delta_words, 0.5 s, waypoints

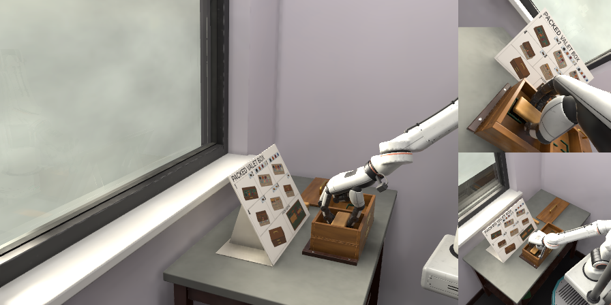R 362 606 1355, 4 98 21, -90 -5 42, 39, tips 21 36 177, 33 96 178, 9 96 178, -15 61 80, -31 59 72. Base. Camera 703, 0 27 96, 100 -1 0

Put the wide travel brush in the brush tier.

R down 4 tipnear 1 open 1t500499500i500501500m500501500r500500500l501500500 B500500500
